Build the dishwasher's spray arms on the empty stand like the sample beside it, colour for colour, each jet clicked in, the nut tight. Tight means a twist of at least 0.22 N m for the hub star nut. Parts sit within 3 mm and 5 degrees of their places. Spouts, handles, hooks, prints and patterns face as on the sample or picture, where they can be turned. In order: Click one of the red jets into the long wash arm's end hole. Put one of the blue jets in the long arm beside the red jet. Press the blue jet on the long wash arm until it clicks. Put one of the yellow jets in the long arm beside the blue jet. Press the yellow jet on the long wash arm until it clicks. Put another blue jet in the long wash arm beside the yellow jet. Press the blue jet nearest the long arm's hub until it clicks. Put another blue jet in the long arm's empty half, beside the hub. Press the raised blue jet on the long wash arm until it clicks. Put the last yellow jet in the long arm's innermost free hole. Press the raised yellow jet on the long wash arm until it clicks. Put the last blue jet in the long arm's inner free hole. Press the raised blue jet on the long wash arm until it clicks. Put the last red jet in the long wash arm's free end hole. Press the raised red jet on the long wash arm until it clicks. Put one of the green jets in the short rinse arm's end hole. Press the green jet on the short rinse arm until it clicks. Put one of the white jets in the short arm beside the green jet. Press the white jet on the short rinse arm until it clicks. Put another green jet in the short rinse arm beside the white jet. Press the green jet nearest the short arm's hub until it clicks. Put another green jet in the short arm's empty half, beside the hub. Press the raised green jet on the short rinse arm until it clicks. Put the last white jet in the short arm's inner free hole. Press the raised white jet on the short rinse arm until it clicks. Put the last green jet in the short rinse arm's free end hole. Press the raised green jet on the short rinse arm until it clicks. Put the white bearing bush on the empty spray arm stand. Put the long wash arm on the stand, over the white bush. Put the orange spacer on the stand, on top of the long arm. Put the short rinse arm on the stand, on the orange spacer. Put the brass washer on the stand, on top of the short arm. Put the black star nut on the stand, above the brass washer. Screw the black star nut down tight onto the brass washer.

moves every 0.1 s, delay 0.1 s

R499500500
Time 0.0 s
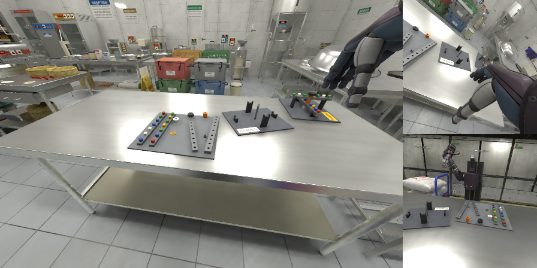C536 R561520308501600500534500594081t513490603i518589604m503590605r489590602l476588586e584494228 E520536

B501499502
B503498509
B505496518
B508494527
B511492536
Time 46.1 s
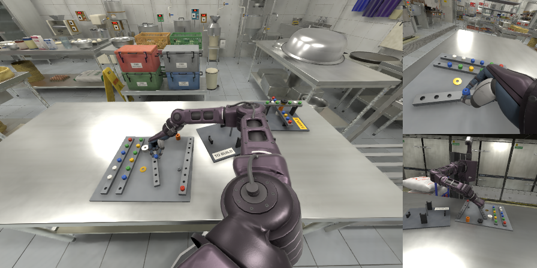C545 R450619336490584446402500518007t512524605i513551606m505537560r492534554l482533549e540568336 E448544

R496503499485501503500
R496507498490501502500
R497507498
hold
R500500499500500500500
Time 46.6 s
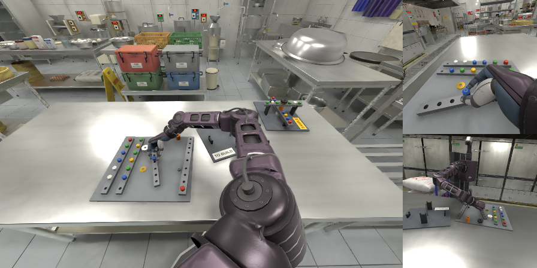C545 R448621335487571431402500519007t512524605i513551606m505537560r492534554l482533549e536573336 E448544

hold
hold
R499502499
R498505500499500500500
R498506500
R499505500
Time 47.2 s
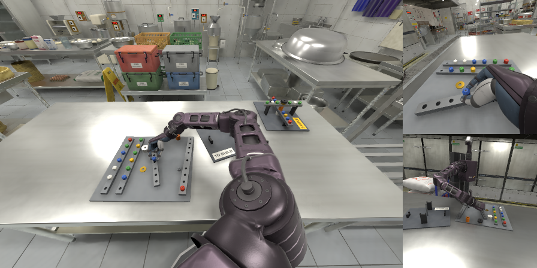C545 R448622336487570430402500519007t512524605i513551606m505537560r492534554l482533549e535574336 E448544

R500504500
R500504499
R500503499e498499501
Re499498501
hold
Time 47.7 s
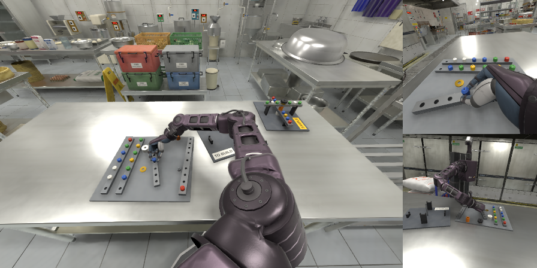C545 R448624336487570430402500519007t513524605i513551605m505537560r492534554l482533549e534575336 E448544

hold
hold
R500497499
R500494499
R500493499
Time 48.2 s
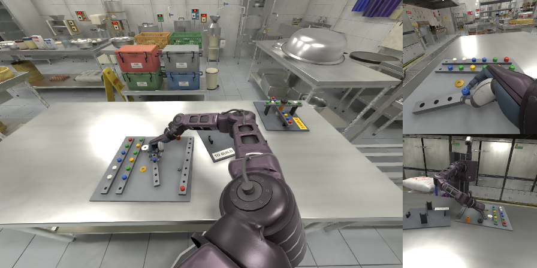C545 R448623336487570430402500519007t513524605i513551605m505537560r492534554l482533549e534575336 E448544

R500493499
R499495499
hold
hold
hold
R500502499496500501500
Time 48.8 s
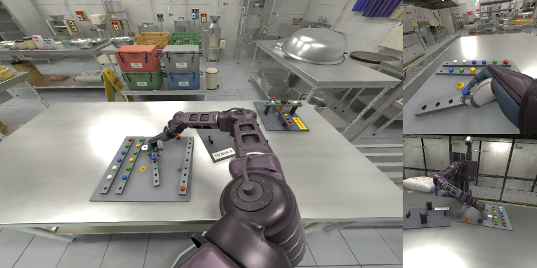C545 R448621336487570430402500519007t513524605i513551605m505537560r492534554l482533549e534574336 E448544

R500504500492500502500
R500505500490500502500
R500505500491500502500
R500505500494500501500
R500505499
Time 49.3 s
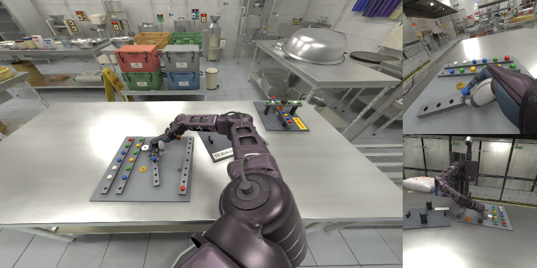C545 R448623336485560422402500519007t513524605i513551605m505537560r492534554l482533549e532578335 E448544

R500505498
R500505499
R500504499
Rt500503499i500496499r500500499l500500499
hold
